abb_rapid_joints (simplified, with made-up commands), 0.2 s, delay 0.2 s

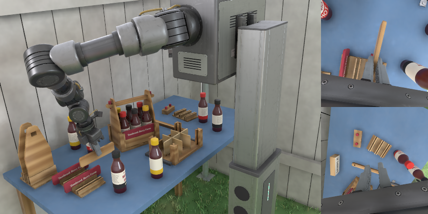R joints 103 44 -120 105 -68 4 26, 501 -340 282, -1 0 -100, -84 -55 0, 18. L joints 76 57 -119 105 -41 -7 42, 403 346 113, 0 -25 -97, -100 1 0, 7. Torso joints 921. Base. Camera -541 1003 741, 62 -69 -37, -76 -65 -5
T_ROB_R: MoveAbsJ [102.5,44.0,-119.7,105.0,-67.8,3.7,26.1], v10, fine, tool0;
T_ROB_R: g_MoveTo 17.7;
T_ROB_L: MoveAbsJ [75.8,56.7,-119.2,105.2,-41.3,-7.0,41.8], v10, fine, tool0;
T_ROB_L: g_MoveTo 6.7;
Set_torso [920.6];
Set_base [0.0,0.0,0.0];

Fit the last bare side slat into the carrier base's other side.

T_ROB_R: MoveAbsJ [102.5,44.0,-119.7,105.0,-67.7,3.7,26.1], v10, fine, tool0;
T_ROB_L: MoveAbsJ [75.0,48.9,-119.1,121.7,-44.1,-22.2,60.4], v400, fine, tool0;
T_ROB_L: g_MoveTo 0.0;
